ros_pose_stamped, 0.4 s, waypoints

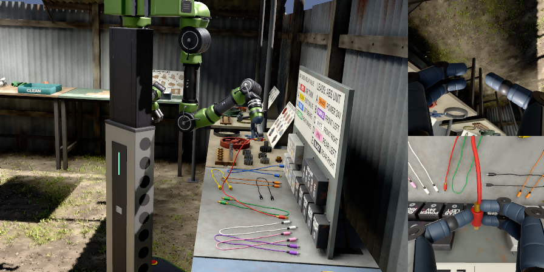R 173 -553 298, 13 -10 -99, 63 78 0, 7, tips 0 -11 126, 12 12 130, -12 13 131. L 372 420 185, 25 4 -97, -17 98 0, 24, tips 0 21 130, 12 -20 131, -12 -20 131. Base. Camera -1310 -1676 766, 69 68 -24, 71 -70 5
right_pose: {position: {x: 0.1734, y: -0.5529, z: 0.2978}, orientation: {x: 0.332, y: 0.940, z: -0.028, w: 0.077}}
right_gripper: {position: 0.0067}
right_thumb: {thumb_x: 0.0000, thumb_y: -0.0113, thumb_z: 0.1264}
right_index: {index_x: 0.0115, index_y: 0.0121, index_z: 0.1301}
right_middle: {middle_x: -0.0115, middle_y: 0.0129, middle_z: 0.1306}
left_pose: {position: {x: 0.3718, y: 0.4203, z: 0.1847}, orientation: {x: -0.086, y: 0.988, z: 0.011, w: 0.130}}
left_gripper: {position: 0.0236}
left_thumb: {thumb_x: 0.0000, thumb_y: 0.0208, thumb_z: 0.1297}
left_index: {index_x: 0.0115, index_y: -0.0200, index_z: 0.1308}
left_middle: {middle_x: -0.0115, middle_y: -0.0200, middle_z: 0.1308}
base: {forward: 0.0000, left: 0.0000, turn_left: 0.000}

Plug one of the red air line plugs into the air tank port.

right_pose: {position: {x: 0.2921, y: -0.4956, z: 0.2687}, orientation: {x: 0.340, y: 0.937, z: -0.028, w: 0.075}}
right_gripper: {position: 0.0000}
right_thumb: {thumb_x: 0.0000, thumb_y: 0.0043, thumb_z: 0.1159}
right_index: {index_x: 0.0115, index_y: -0.0021, index_z: 0.1220}
right_middle: {middle_x: -0.0115, middle_y: -0.0023, middle_z: 0.1222}
left_pose: {position: {x: 0.3720, y: 0.4204, z: 0.1847}, orientation: {x: -0.086, y: 0.988, z: 0.011, w: 0.130}}
left_gripper: {position: 0.0233}
left_thumb: {thumb_x: 0.0000, thumb_y: 0.0208, thumb_z: 0.1299}
left_index: {index_x: 0.0115, index_y: -0.0199, index_z: 0.1309}
left_middle: {middle_x: -0.0115, middle_y: -0.0199, middle_z: 0.1309}
base: {forward: 0.0001, left: -0.0001, turn_left: 0.000}
